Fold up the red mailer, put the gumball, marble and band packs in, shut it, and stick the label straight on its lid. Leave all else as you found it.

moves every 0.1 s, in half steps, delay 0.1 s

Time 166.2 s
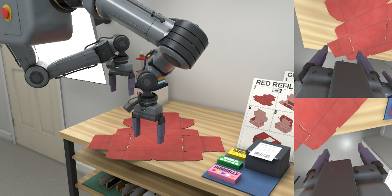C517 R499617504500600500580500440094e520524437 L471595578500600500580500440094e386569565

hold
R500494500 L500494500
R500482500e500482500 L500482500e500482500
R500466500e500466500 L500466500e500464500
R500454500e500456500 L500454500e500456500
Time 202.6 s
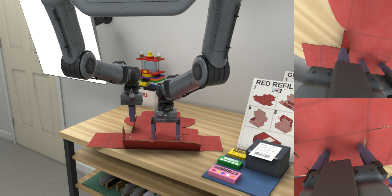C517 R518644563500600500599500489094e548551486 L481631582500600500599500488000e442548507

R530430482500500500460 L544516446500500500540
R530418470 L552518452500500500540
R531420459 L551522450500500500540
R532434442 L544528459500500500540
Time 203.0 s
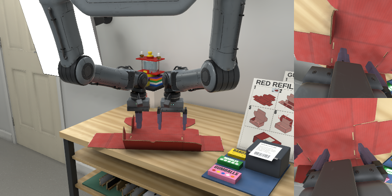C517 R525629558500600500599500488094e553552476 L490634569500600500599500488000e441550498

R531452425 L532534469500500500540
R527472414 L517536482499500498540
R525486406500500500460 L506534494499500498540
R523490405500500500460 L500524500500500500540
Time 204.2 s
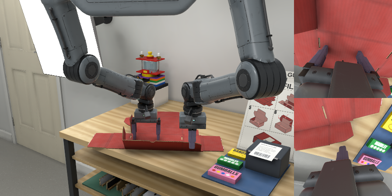C517 R539633514500600500599500488000e567545433 L497644563500600501599500488093e445550499

R506554534
R503528522
hold
hold
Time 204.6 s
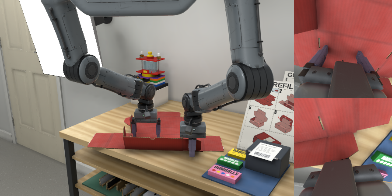C517 R540643521500600500599500488000e563549442 L497644563500600501599500488093e445550499

R499500496
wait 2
R498500494
R498502492
hold
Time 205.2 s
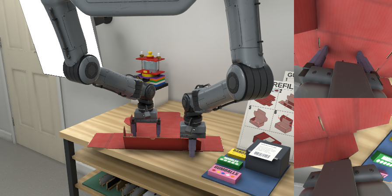C517 R540643520500600500599500488000e563549442 L497644563500600501599500488093e445550499

hold
hold
R514500512
R530500528
R528500544
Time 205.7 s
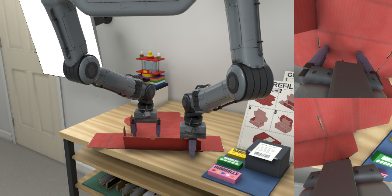C517 R541643520500600500599500488000e563549442 L497644563500600501599500488093e445550499

R520500550
R508500558
R494500561
R476500558
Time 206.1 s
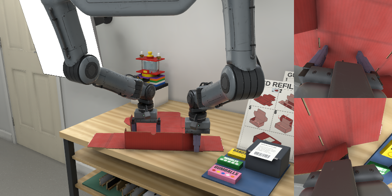C517 R546643532500600500599500488000e561551451 L497644563500600501599500488093e445550499

R462500552
R449500539
R447500525
R444500509
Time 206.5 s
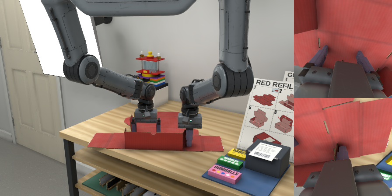C517 R539643544500600500599500488000e558553463 L497644563500600501599500488093e445550499

R445502498
R447502485
R450502474
R458502465
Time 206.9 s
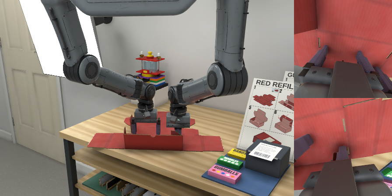C517 R529643546500600500599500488000e555553466 L496644563500600501599500488093e445550499

R468500466
R485500478
hold
R498500494
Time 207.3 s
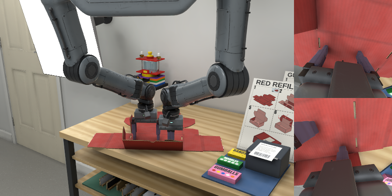C517 R522643540500600500599500488000e555553463 L496644563500600501599500488093e445550499

hold
R501500497
R529498520
R561496540
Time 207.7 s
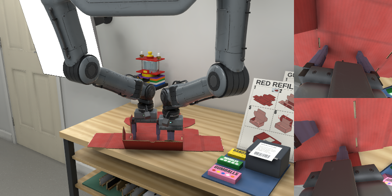C517 R522643540500600500599500488000e555553463 L496644563500600501599500488093e445550499

R575492539
R574490527
R573492540
R569494560
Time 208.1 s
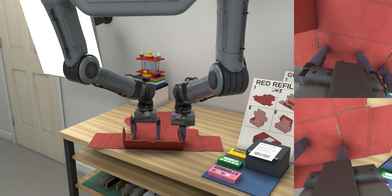C517 R534642547500600500599500488000e557553466 L496644563500600501599500488093e445550499

R564494570
R561496569
R559500567
R552502565
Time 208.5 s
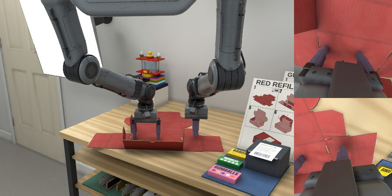C517 R550640561500600500599500488000e558552479 L496644563500600501599500488093e445550499

R535512552
R516520539
R503522518
R499518504
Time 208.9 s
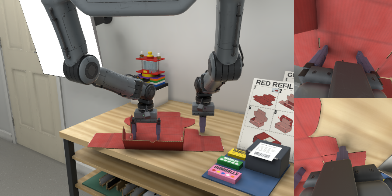C517 R560642575500600500599500488000e560549493 L496644563500600501599500488093e445550499

R492514496
R484506497
R484502497
R489502497
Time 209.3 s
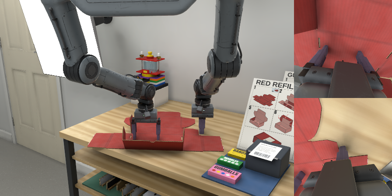C517 R559645576500600500599500488000e560548496 L496644563500600501599500488093e445550499

R491498497
R491492497
R491486497
R489482497
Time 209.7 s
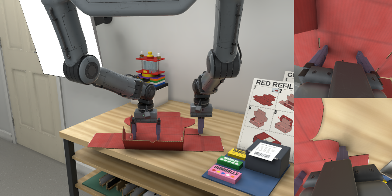C517 R558644576500600500599500488000e560548496 L496644563500600501599500488093e445550499

R487480498
R484476497
R480474498
R477476499
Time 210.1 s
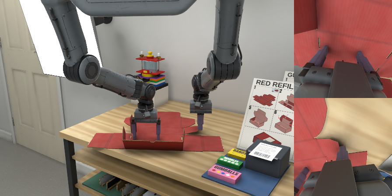C517 R558639577501600500599499488000e559549493 L496644563500600501599500488093e445550499

R475476500
R470476499501500502500
R465478501
R460482500
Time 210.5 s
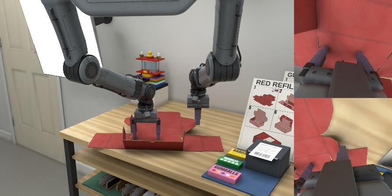C517 R555633577501600500599499488000e558549491 L496644563500600501599500488093e445550499

R456488501
R454496500
R454502500
R452508500
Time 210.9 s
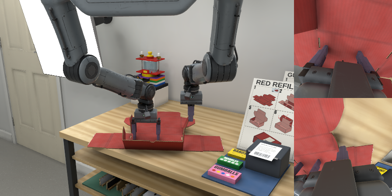C517 R547629578500600500599500488000e555549491 L496644563500600501599500488093e445550499

R454514502
R459518502
R463520501
R466522498
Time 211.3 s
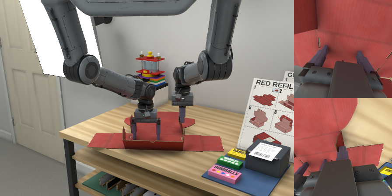C517 R538631579500600500599500488000e552548494 L496644563500600501599500488093e445550499

R470528499
R472532498
R479534498
R485534498
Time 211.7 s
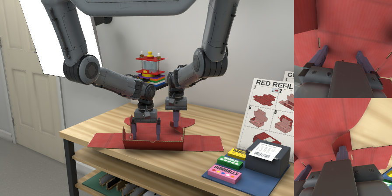C517 R530637580500600500599500488000e549547498 L496644563500600501599500488093e445550499

R491522497
hold
hold
R499502496
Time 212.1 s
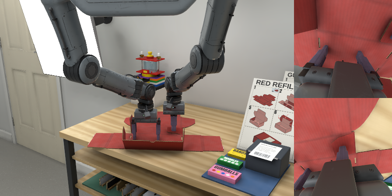C517 R528642580500600500599500488000e548545502 L496644563500600501599500488093e445550499

R501498496
R511474495 L484530484
R523452493 L484532482
R541452491 L483536480
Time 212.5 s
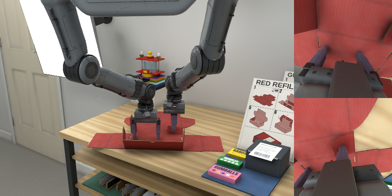C517 R529639580500600500599500488000e548546500 L496644563500600501599500488093e445550499

R550460493496500499528 L481538481
R543466510482500502500 L481540479
R524468528468500504500
R509466537464500505500 L480542477
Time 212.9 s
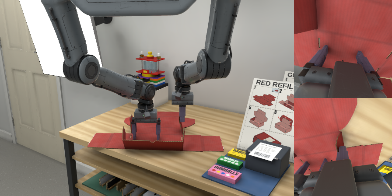C517 R539630580500600494599500488000e552547498 L496644563500600501599500488093e445550499

R504472526468500504500
R501484510480500502500
R499500498
R498526486
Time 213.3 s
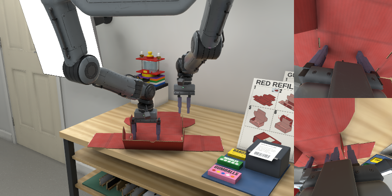C517 R540624587497596474599500488028e550535518 L496644563500600501599500488093e445550498

R497544482500500500488
R494550481
R492544482500500500485
R492530488
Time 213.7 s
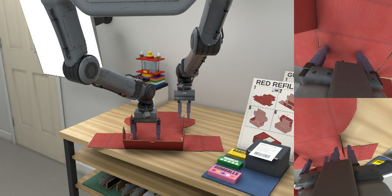C517 R540631585496596472599500488028e550533522 L496644563500600501599500488093e445550498

R495516491500500500472
hold
R498504492
hold
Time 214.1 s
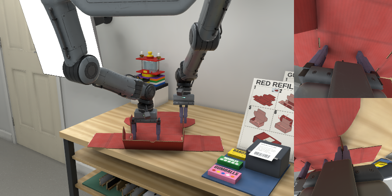C517 R539635584497596472599500488006e549530525 L496644563500600501599500488093e445550498

R498504494502500499500
R498504492510500499500e511540455
R497500490520500498500e519564419
R500496485526500496500e519570400
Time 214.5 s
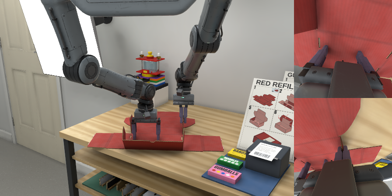C517 R539635584497597475599500488006e550533521 L496644563500600501599500488093e445550498

R498494482534500496500e521566387
R497492478542500495500
R497490471551500495500
R496490466555500493500
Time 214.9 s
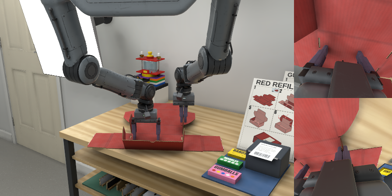C517 R539632582500600500599500488006e555547498 L496644563500600501599500488093e445550498

R494492462555500493500
R491496459553500494500
R491500457549500495500
R491504459539498496500
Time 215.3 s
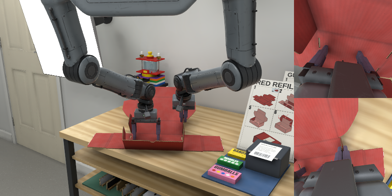C517 R539629577505591541599500487006e571551475 L496644563500600501599500488093e445550498

R495506470520498498500
hold
hold
R496506480494500500507
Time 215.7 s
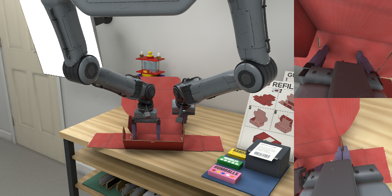C517 R538628573507581558599501488006e577550469 L496644563500600501599500488093e445550498

R496504468487500500500
R493506458484500501500
R493508452482500502500 L481542479
R490512449482500502500 L481542479498498501500
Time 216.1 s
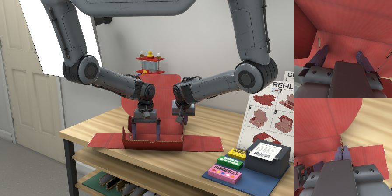C517 R538629570507585552599500488007e577550468 L496644563500600501599500487093e445550498

R491516446480500502507 L481542481
R492524448478500503500
R493528452480500502500
R494522468488500502500
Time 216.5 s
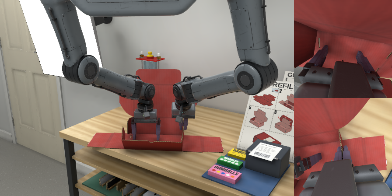C517 R537631562505590542599500488007e575550464 L496644563500600501599500486093e445550498

hold
R500510492
hold
hold
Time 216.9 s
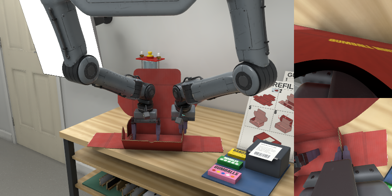C517 R536634558504593537599500488007e574551463 L496644563500600501599500486093e445550498

hold
R499508496497500499492 L489518487498498501500
L496492493500500500492
R499506496498500501500 L491456490510502499500
